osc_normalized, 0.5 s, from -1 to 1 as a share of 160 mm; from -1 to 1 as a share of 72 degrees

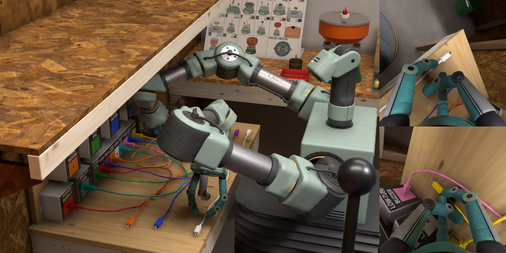R 598 -219 16, -1 -59 -81, 2 81 -59, 14, tips 0 28 100, 9 4 144, -6 3 142. L 322 243 43, 1 59 -81, 1 81 59, 29, tips 0 -28 102, 17 -10 146, -17 -10 146. Base. Camera -33 1433 846, 28 -86 -42, -95 -30 -1

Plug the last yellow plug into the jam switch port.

[-0.010, 0.005, -0.001, 0.001, 0.000, -0.018, 1.00, 0.000, 0.000, 0.000, 0.000, 0.000, 0.000, 0.000, 0.000, 0.000, 0.000, 0.000, 0.000, 0.000, 0.000, 0.000, 0.59, 0.000, 0.000, 0.000, 0.000, 0.000, 0.000, 0.000, 0.000, 0.000, 0.000, 0.000, 0.000]
